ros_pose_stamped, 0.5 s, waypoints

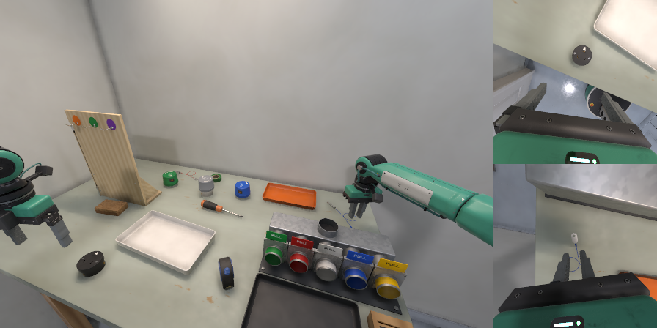R 750 -365 63, 0 0 -100, -12 99 0, 21. L 452 526 192, 0 0 -100, 0 -100 0, 110. Base. Head 4 27. Camera 146 7 575, 89 6 -46, 7 -100 0
right_pose: {position: {x: 0.7498, y: -0.3654, z: 0.0630}, orientation: {x: 0.060, y: -0.998, z: 0.001, w: 0.002}}
right_gripper: {position: 0.0205}
left_pose: {position: {x: 0.4516, y: 0.5264, z: 0.1916}, orientation: {x: 1.000, y: 0.000, z: -0.001, w: 0.001}}
left_gripper: {position: 0.1100}
base: {forward: 0.0000, left: 0.0000, turn_left: 0.000}
head: {pan: 0.070, tilt: 0.473}

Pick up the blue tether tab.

right_pose: {position: {x: 0.7513, y: -0.3616, z: 0.0106}, orientation: {x: 0.068, y: -0.998, z: 0.006, w: 0.005}}
left_pose: {position: {x: 0.4516, y: 0.5265, z: 0.1916}, orientation: {x: 1.000, y: 0.000, z: -0.001, w: 0.001}}
base: {forward: 0.0000, left: 0.0001, turn_left: 0.000}
